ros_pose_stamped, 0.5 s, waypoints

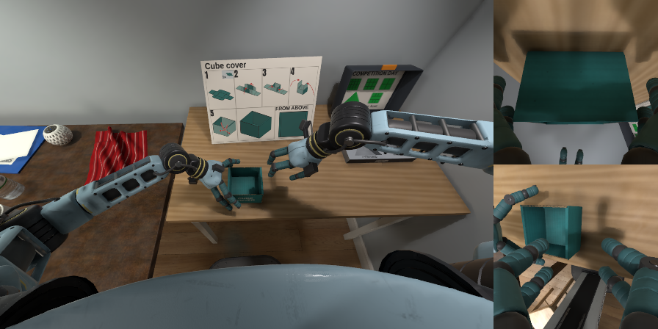R 375 -125 150, 13 39 -91, -1 -92 -40, 56, tips 19 -36 131, 19 36 131, -19 36 131, -19 -36 131. L 390 16 47, -2 -66 -75, 100 -4 1, 112, tips 18 80 123, 19 -80 123, -19 -79 123, -19 79 123. Base. Head -4 58. Camera 122 -5 598, 53 -4 -85, -7 -100 0
right_pose: {position: {x: 0.3751, y: -0.1252, z: 0.1503}, orientation: {x: -0.977, y: 0.016, z: -0.065, w: 0.203}}
right_gripper: {position: 0.0555}
right_thumb: {thumb_x: 0.0187, thumb_y: -0.0362, thumb_z: 0.1308}
right_index: {index_x: 0.0186, index_y: 0.0355, index_z: 0.1309}
right_middle: {middle_x: -0.0186, middle_y: 0.0357, middle_z: 0.1308}
right_ring: {ring_x: -0.0186, ring_y: -0.0357, ring_z: 0.1308}
left_pose: {position: {x: 0.3897, y: 0.0163, z: 0.0465}, orientation: {x: 0.675, y: 0.648, z: -0.253, w: 0.249}}
left_gripper: {position: 0.1117}
left_thumb: {thumb_x: 0.0181, thumb_y: 0.0800, thumb_z: 0.1225}
left_index: {index_x: 0.0186, index_y: -0.0795, index_z: 0.1231}
left_middle: {middle_x: -0.0186, middle_y: -0.0794, middle_z: 0.1229}
left_ring: {ring_x: -0.0186, ring_y: 0.0794, ring_z: 0.1229}
base: {forward: 0.0000, left: 0.0000, turn_left: 0.000}
head: {pan: -0.069, tilt: 1.012}

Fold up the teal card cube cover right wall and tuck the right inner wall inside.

right_pose: {position: {x: 0.3688, y: -0.1509, z: 0.1558}, orientation: {x: -0.985, y: 0.011, z: -0.089, w: 0.149}}
right_gripper: {position: 0.0575}
right_thumb: {thumb_x: 0.0187, thumb_y: -0.0373, thumb_z: 0.1308}
right_index: {index_x: 0.0186, index_y: 0.0367, index_z: 0.1309}
right_middle: {middle_x: -0.0186, middle_y: 0.0368, middle_z: 0.1308}
right_ring: {ring_x: -0.0186, ring_y: -0.0367, ring_z: 0.1308}
left_pose: {position: {x: 0.3900, y: 0.0878, z: 0.1219}, orientation: {x: 0.699, y: 0.673, z: -0.152, w: 0.190}}
left_thumb: {thumb_x: 0.0181, thumb_y: 0.0806, thumb_z: 0.1221}
left_index: {index_x: 0.0186, index_y: -0.0802, index_z: 0.1225}
left_middle: {middle_x: -0.0186, middle_y: -0.0804, middle_z: 0.1223}
left_ring: {ring_x: -0.0186, ring_y: 0.0804, ring_z: 0.1222}
base: {forward: 0.0002, left: -0.0001, turn_left: 0.000}
head: {pan: -0.069, tilt: 1.011}
